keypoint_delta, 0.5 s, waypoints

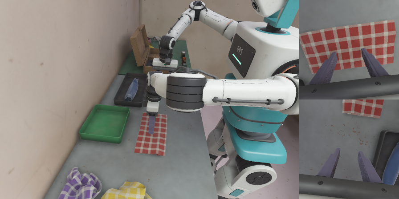R 98 512 837, 0 100 0, -99 0 13, 50. L 37 584 592, 0 100 0, -11 0 -99, 68. Base. Camera 624, 2 58 81, 100 -4 0

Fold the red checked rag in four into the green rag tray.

R500500500 L501526500499500500499500500 B500500500
